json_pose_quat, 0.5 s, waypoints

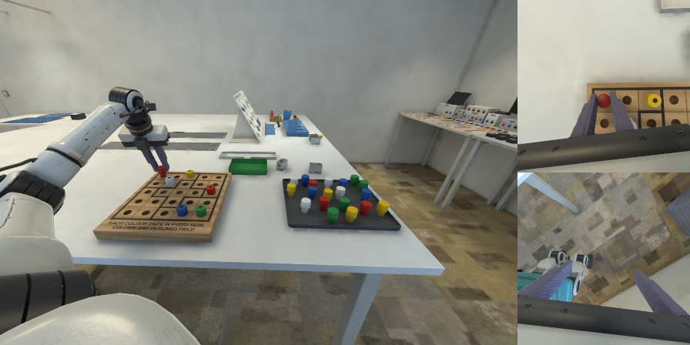R 326 -341 275, 0 0 -100, 0 -100 0, 128. L 331 758 69, 23 27 -93, 77 -64 0, 26. Base. Head 45 28. Camera 133 62 376, 63 62 -46, 70 -71 0
{"right": {"position": [0.326, -0.341, 0.275], "rotation": [0.001, -1.000, 0.000, -0.001], "gripper": 0.128}, "left": {"position": [0.331, 0.758, 0.069], "rotation": [0.077, -0.891, -0.415, -0.166], "gripper": 0.026}, "base": [0.000, 0.000, 0.000], "head": [0.779, 0.483]}

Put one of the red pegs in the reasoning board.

{"right": {"position": [0.328, -0.339, 0.275], "rotation": [0.000, -1.000, 0.000, 0.000]}, "left": {"position": [0.330, 0.759, 0.054], "rotation": [0.072, -0.892, -0.417, -0.159], "gripper": 0.017}}
